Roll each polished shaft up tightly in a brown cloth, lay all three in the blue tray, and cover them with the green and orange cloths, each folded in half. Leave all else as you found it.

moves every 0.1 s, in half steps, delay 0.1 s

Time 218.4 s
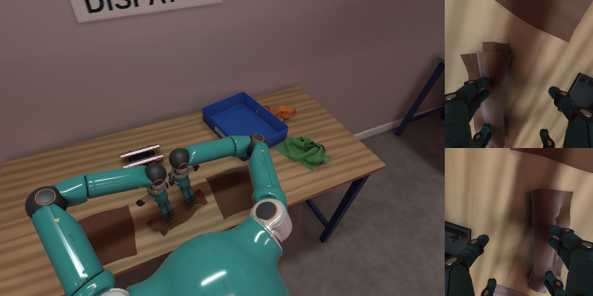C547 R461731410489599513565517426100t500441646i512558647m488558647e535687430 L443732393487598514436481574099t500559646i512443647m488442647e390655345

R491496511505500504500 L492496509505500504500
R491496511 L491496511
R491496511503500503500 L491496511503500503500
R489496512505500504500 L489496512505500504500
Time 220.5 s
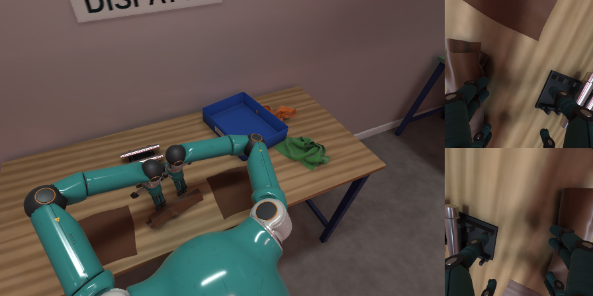C547 R452729420480595523563530428101t500441646i512558647m488558647e534687430 L434730403479595524438468572100t500559646i512443647m488442647e390653344

R500494500 L500492500
R500486500498500499500 L500486500500500497500
R500482500 L501484498
R503486497497500497500 L504488495497500497500
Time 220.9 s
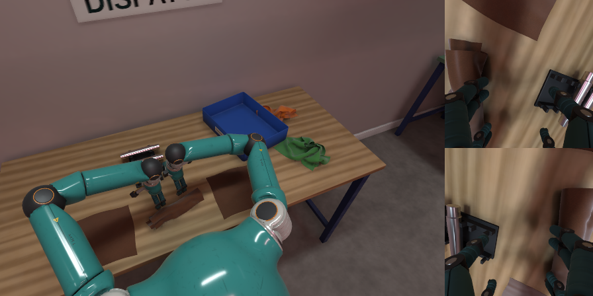C547 R452727420481596522563530428101t500441646i512558647m488558647e533686430 L435728403480595524438468572100t500559646i512443647m488442647e390653344

R509490489497500497500 L511492488
R517494480495500496500 L516494482497500497500
R520496477495500496500 L520496477495500496500
R520498477 L520498477495500496500
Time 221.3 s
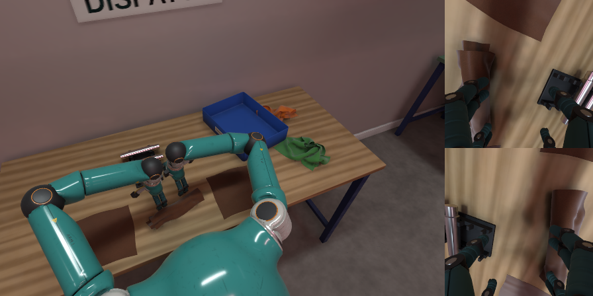C547 R456725417483597520564526427101t500441646i512558647m488558647e534685430 L438726399482596521437472572100t500559646i512443647m488442647e390652343

R517502480497500497500 L517502480497500497500
R517506483495500496500 L516506482497500497500
R513506485 L512506486497500497500
R509506489498500499500 L509506489
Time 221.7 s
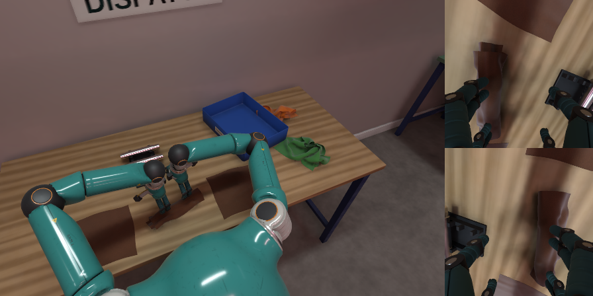C547 R459726413485597518564523427101t500441646i512558647m488558647e535685430 L441727395484597519437475573100t500559646i512443647m488442647e390652343

R505504494 L505504494
hold
hold
hold
R504502495 L504504495498500499500
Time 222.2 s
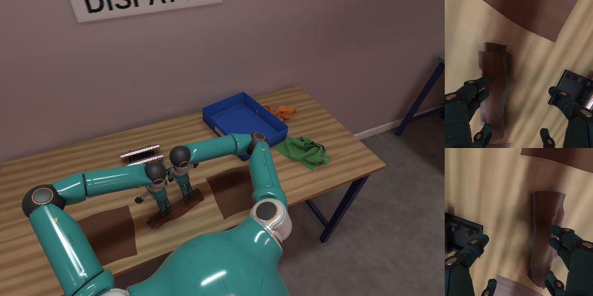C547 R460727412485597517564523427101t500441646i512558647m488558647e536685430 L442728395484597519437475573100t500559646i512443647m488442647e390652344

R508508491 L507508492
R509512489498500499500 L508512491497500497500
R509514489 L508514491
R507518492498500499500 L505518494497500497500
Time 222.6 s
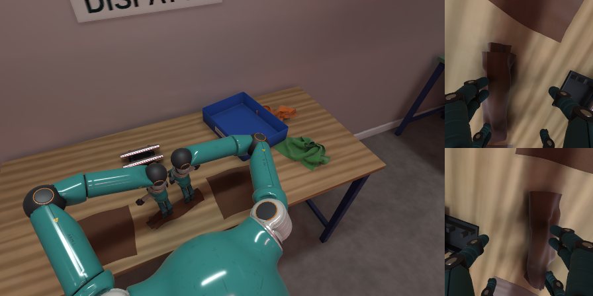C547 R462729410486598517564522427101t500441646i512558647m488558647e537686430 L443730393485597517436477573100t500559646i512443647m488442647e390653344

R504522495498500499500 L501520498497500497500
R498522499497500497500 L499520502497500497500
R495518503 L496516505
R493510508 L493510508498500499500
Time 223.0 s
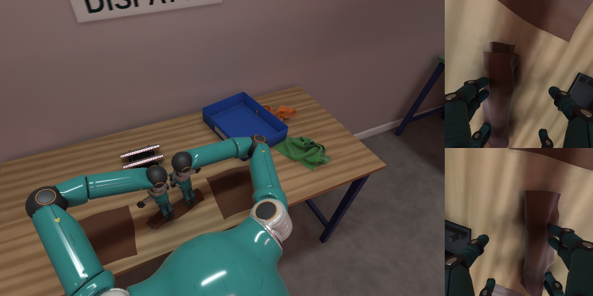C547 R462733410487598515564520426101t500441646i512558647m488558647e537689430 L443734393487598516436480574100t500559646i512443647m488442647e390656345

R492504509 L492504509
R492500509 L492500509
R492496509 L493496508502500501500
R495494509502500501500 L493494508
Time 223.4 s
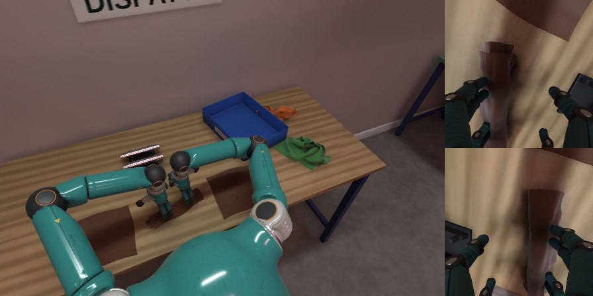C547 R460733411487598515565520426101t500441646i512559647m488559647e536689430 L442734395487598515436480574100t500559646i512442647m488441647e389656345

R493494508503500503500 L493494508503500503500m500501500e506488500
R493494508m500499500 L493496508
R493494508503500503500i500498500 L493494508
R492494509 L492494509503500503500m500501500
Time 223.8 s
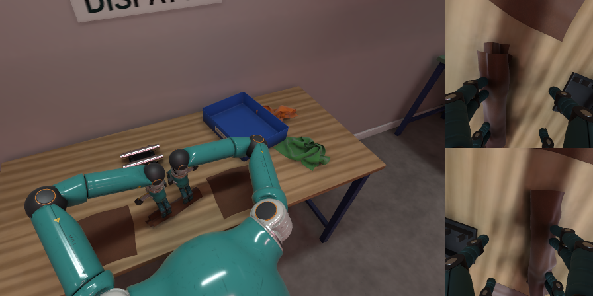C547 R459732413486598517564522427101t500441646i512559647m488558647e535688430 L440733396486598516436479574100t500559646i512442647m488442647e390655344

R491494511 L491494511
R491496511503500503500 L492496509503500503500m500501500
R491496511 L491496511
R491496511503500503500 L491494511503500503500
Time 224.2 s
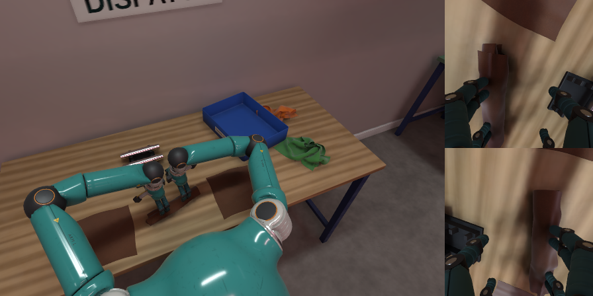C547 R457731415485597518564524427100t500441646i512558646m488558646e535688430 L439731398485597518436476573100t500559646i512442647m488442646e390654344

R491496511 L489494512
R491496511503500503500 L489496512503500503500
R489498512 L491498511
R489498512503500503500 L491498511503500503500
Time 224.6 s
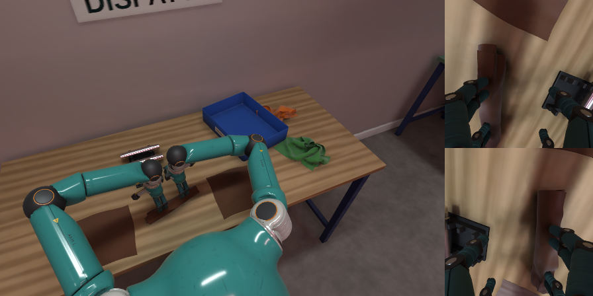C547 R455730417483597520564526427100t500441646i512558646m488558646e534687430 L437730401483597520437474573099t500559646i512442647m488442646e389654344

R489500512503500503500 L489498512m500499500
R489500512503500503500i500500501 L489498512503500503500
R489502512503500503500 L489500512
R491502511503500503500 L489500512503500503500
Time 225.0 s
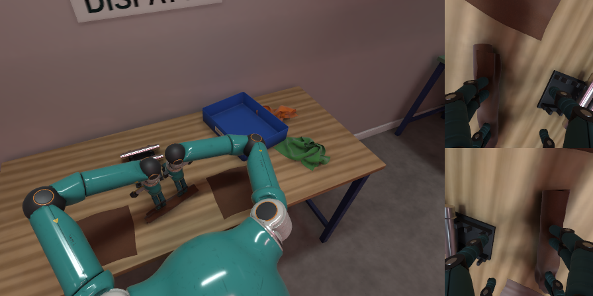C547 R453729420482596521563528428101t500440646i512558647m488558646e533687430 L434730403482596522437472572100t500559646i512442647m488442646e389654344

R491504511503500503500 L491500511i500500499
R491504511505500504500 L491500511503500503500
R491504511i500501500 L491502511
R492506509503500503500 L492502509503500503500i500499500
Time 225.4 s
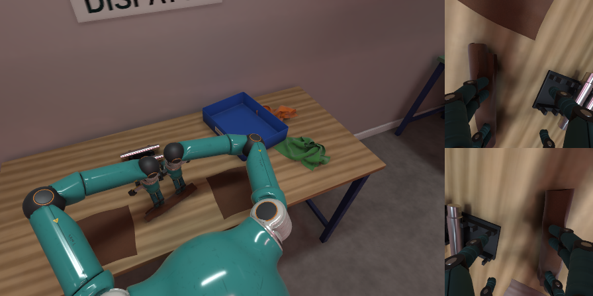C547 R451728422481595523563530428100t500440646i512557647m488558646e532687430 L433730405480595523438470572100t500559646i512442646m488442646e389654344

R493506508503500503500 L493500508
R493504508 L493500508
R496504507i500502499 L495500506502500501500
R496502505i500502499 L497500503
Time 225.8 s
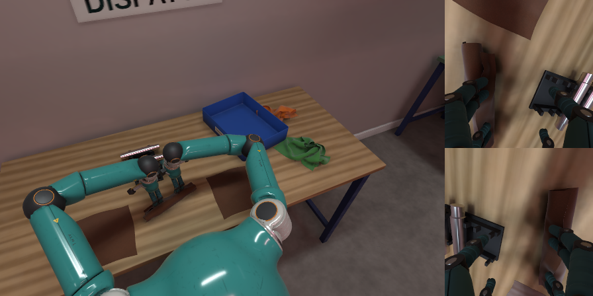C547 R449729424480595524563531428100t500440646i512557647m488557647e532687430 L431730407480595524438468572100t500559646i512441646m488442647e389655344

R499500502502500501500i500501500 L499500502
hold
Ri500499500
Ri500499500
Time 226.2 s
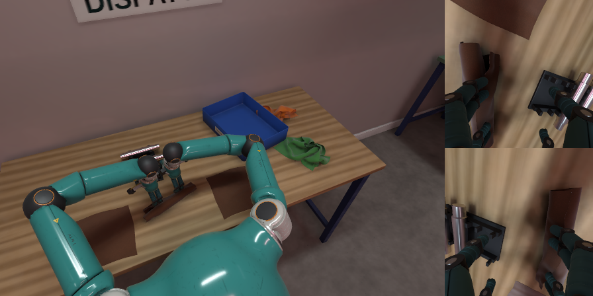C547 R449729424479595524562532429100t500441646i512558647m488557647e532687430 L431730407479595525438468572100t500559646i512441646m488442647e389655344

R500494500 L500494500
R500488500 L501488498
R501486498498500499500 L501486498498500499500
R503490497 L503488497
R507492492498500499500 L507492492498500499500
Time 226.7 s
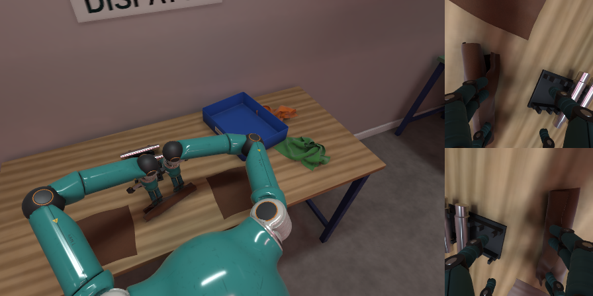C547 R449727424480595524563531429100t500441646i512558647m488557647e531686430 L431728407480595524438469572100t500559646i512441646m488442647e389654343

R512494486497500497500 L513494488497500497500
R515498483 L516498485
R516500482498500499500 L516500482498500499500
R516506482497500497500 L516506482497500497500
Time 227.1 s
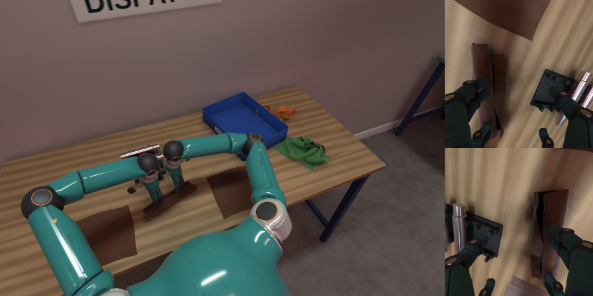C547 R452726421481596522563530428100t500441646i512558647m488557647e533686430 L434727404481596523438470572100t500559646i512441646m488442647e389653343

R516512482 L516512482
R513516485497500497500 L513518485497500497500
R509518489 L509518489
R504520495497500497500e504502501 L504520495497500497500
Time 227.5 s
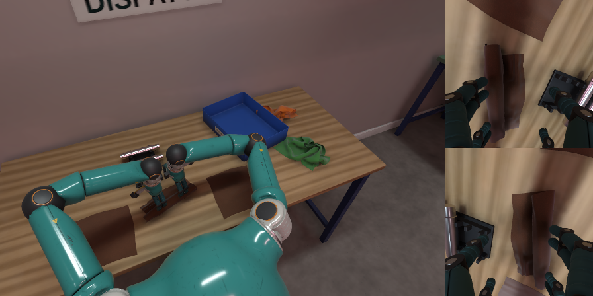C547 R455728418482596521563527428100t500441646i512558647m488557647e534687430 L436729401482596521437472573100t500559646i512441646m488442647e389654344

R501522498497500497500 L500522500e505508507
R497516503497500497500 L497518503497500497500
R496512505 L496510505
R493508508 L492508506
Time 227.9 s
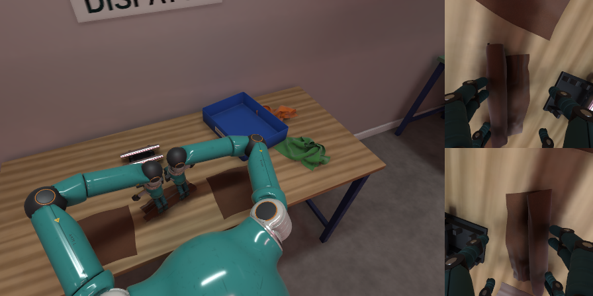C547 R455732417484597519564525427100t500441646i512558647m488557647e534688430 L437733401484597519437475573100t500559646i512441646m488442647e389656345

R492504509 L492504509
R492498509 L492498509m500501500
R493496508 L493496508
R493496508502500501500 L493496508502500501500
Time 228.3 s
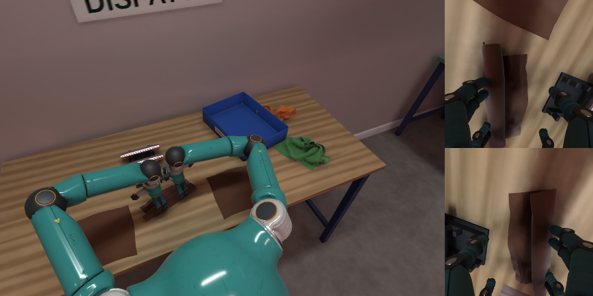C547 R454733419484597519564524427101t500441646i512558647m488558646e533688430 L435733402484597519437476573101t500559646i512441646m488441646e389656344

R493496508503500503500 L493496508503498503500
R492494509 L492494509
R491494511 L491494511502500501500m500502501
R491496511503500503500 L491494511503500503500i500501501
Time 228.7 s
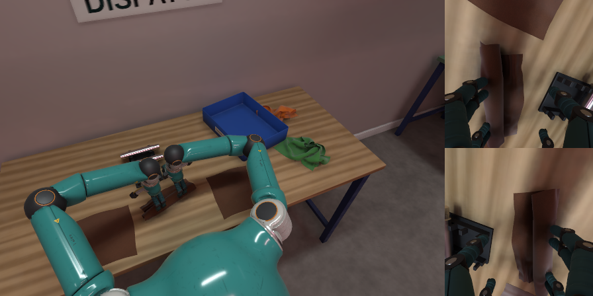C547 R452731420483597520564526427101t500441646i512559646m488558646e532687430 L434732404483597520436474573101t500559646i512441646m488441646e389656344

R491496511 L491494511
R491496511503500503500 L491496511
R489496512 L489496512502500501500i500501500
R489498512503500503500i500499500 L489496512503500503500
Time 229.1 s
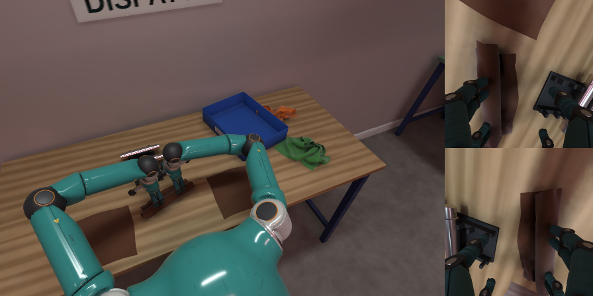C547 R450730423482596521563527428101t500441646i512559646m488558646e531687430 L432731406482596521437473572100t500559646i512442647m488442647e389656344

R488498514 L489496512m500502500
R488500514503500503500i500499500m500499501 L489498512502500504500
R488500514503500503500 L489498512
R489500512503500503500 L489500512503500503500
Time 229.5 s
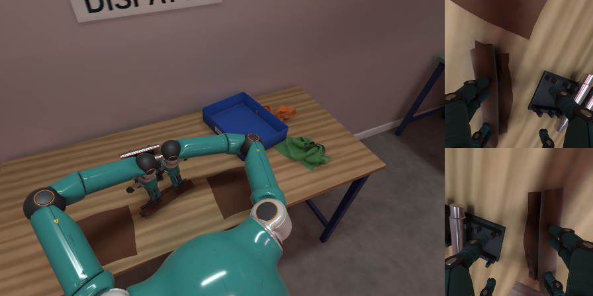C547 R448729425481596522563529428101t500441646i512558646m488558646e530686430 L430730408480596522437470572099t500559646i512443647m488443647e389655344

R489502512505500504500 L489500512
R489504512 L489500512503500503500
R491504513503500503500 L489500512
R489506512503500503500 L489500512m500499500
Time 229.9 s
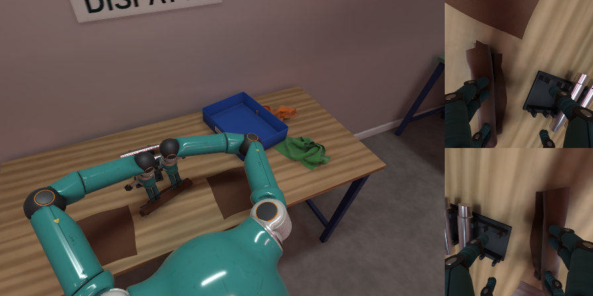C547 R446728427480595523563531428100t500441646i512557646m488558647e530686430 L428729411479595524438469572099t500559646i512443647m488444647e389656344

R491506511 L491500511502500501500i500499500
R492506509503500503500 L494500510503500503500
R492504509 L494500510m500499500
R493502508503500503500i500501501m500502500 L493500508502500501500
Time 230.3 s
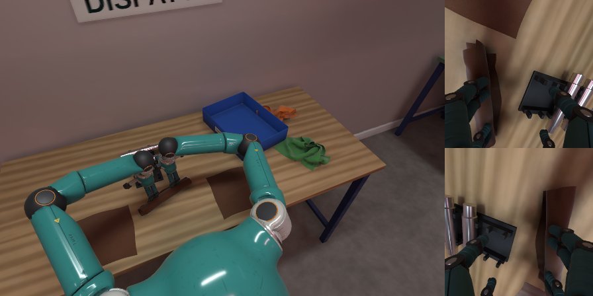C547 R444729430478595524562532429099t500441646i512557646m488556647e528686429 L426729413478594525438467571099t500559646i512442647m488443647e389656345

R495500506i500501500m500502499 L495500506m500499500
R496500505 L496500505
hold
hold
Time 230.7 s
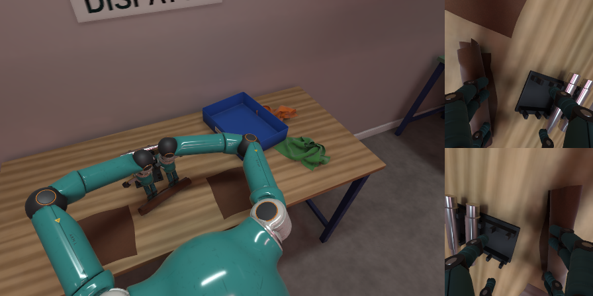C547 R443729431478594525562534429100t500440646i512558647m488558647e528687429 L424729415478594525438466571100t500559646i512442647m488442647e389656345

hold
R501496498 L501494498
R501490498 L501488498
R501488498 L501488498
R505490497 L504492495
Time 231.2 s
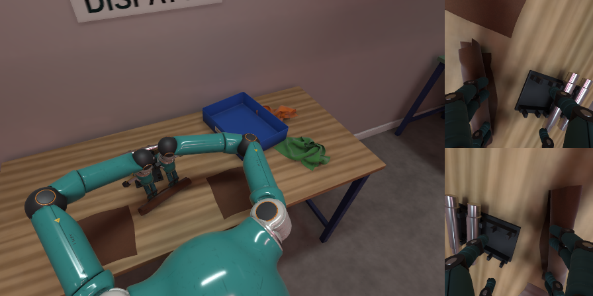C547 R443728431477594525562534429101t500440646i512558647m488558646e528686429 L425728414478594525438466571100t500559646i512442647m488442647e389656345

R509492492498500499500 L508494491498500499500
R511494488497500497500 L511494488
R512498484497500497500 L513498485497500497500
R515500483497500497500 L515500483e501492498
